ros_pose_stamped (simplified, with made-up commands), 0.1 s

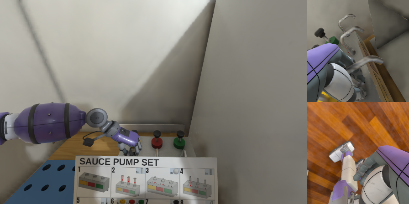R -29 -214 472, 75 43 -50, -60 12 -79, 30, tips 15 25 124, 21 69 125, 4 69 126, -12 70 122. L 454 169 920, 1 -3 -100, -23 97 -4, 8, tips 15 -35 124, 23 -59 125, 5 -57 124, -10 -43 56. Base. Camera 181 18 1328, 88 17 -45, 20 -98 0
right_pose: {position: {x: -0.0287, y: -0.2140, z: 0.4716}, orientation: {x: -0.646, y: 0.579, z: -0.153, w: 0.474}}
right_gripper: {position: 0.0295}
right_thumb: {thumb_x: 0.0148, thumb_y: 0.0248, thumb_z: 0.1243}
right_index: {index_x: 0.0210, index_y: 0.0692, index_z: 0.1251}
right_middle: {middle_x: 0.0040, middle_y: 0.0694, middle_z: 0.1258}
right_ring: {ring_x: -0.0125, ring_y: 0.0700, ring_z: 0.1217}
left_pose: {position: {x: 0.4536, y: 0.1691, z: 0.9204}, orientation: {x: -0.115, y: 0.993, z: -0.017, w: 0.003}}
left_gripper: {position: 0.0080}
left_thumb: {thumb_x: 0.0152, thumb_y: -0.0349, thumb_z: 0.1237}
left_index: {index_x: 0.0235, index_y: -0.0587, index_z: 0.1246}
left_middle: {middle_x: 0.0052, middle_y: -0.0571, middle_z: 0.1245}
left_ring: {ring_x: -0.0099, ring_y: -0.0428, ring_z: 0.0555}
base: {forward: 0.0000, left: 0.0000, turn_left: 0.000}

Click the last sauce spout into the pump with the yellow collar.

right_pose: {position: {x: -0.0286, y: -0.2142, z: 0.4714}, orientation: {x: -0.646, y: 0.579, z: -0.153, w: 0.473}}
right_gripper: {position: 0.0296}
right_thumb: {thumb_x: 0.0146, thumb_y: 0.0245, thumb_z: 0.1243}
right_index: {index_x: 0.0210, index_y: 0.0691, index_z: 0.1248}
right_ring: {ring_x: -0.0125, ring_y: 0.0703, ring_z: 0.1218}
left_pose: {position: {x: 0.4535, y: 0.1691, z: 0.9134}, orientation: {x: -0.115, y: 0.993, z: -0.016, w: 0.002}}
left_gripper: {position: 0.0000}
left_thumb: {thumb_x: 0.0180, thumb_y: -0.0572, thumb_z: 0.1148}
left_index: {index_x: 0.0209, index_y: -0.0456, index_z: 0.1193}
left_middle: {middle_x: 0.0056, middle_y: -0.0470, middle_z: 0.1196}
left_ring: {ring_x: -0.0099, ring_y: -0.0428, ring_z: 0.0554}
base: {forward: 0.0002, left: 0.0003, turn_left: 0.000}
